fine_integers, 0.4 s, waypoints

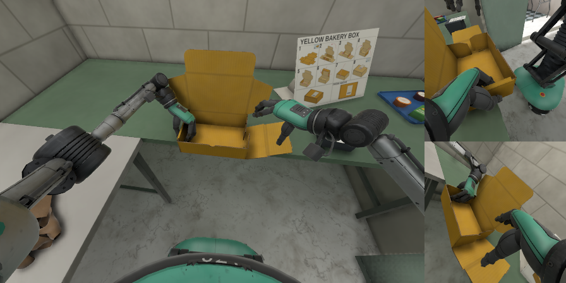R 465 -140 153, 33 22 -92, 67 63 40, 96, tips 15 -12 123, 20 101 126, 4 106 125, -12 107 122, -27 102 104. L 496 147 30, -43 9 -90, 9 99 5, 3, tips 17 -36 124, 21 -53 125, 4 -54 124, -12 -54 122, -27 -53 109. Base. Head 4 46. Camera 126 5 504, 61 5 -79, 7 -100 -1
46523,-13983,15341,11625,26301,5052,9600,1494,-1236,12294,2035,10109,12564,408,10624,12539,-1245,10665,12161,-2750,10200,10351,49613,14748,2967,-1006,-26876,-986,286,1703,-3576,12427,2138,-5328,12457,350,-5395,12425,-1217,-5400,12157,-2712,-5332,10879,0,0,0,706,8021

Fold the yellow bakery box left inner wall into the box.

46641,-13916,15372,11629,26308,5045,9600,1492,-1194,12268,2064,10548,12370,399,10601,12512,-1284,10642,12130,-2800,10452,10192,49400,14933,967,-853,-26689,-1067,0,2135,-7960,9798,1973,-3254,11352,490,-4320,11837,-1171,-4822,11928,-2674,-5148,10810,41,-6,3,688,8019
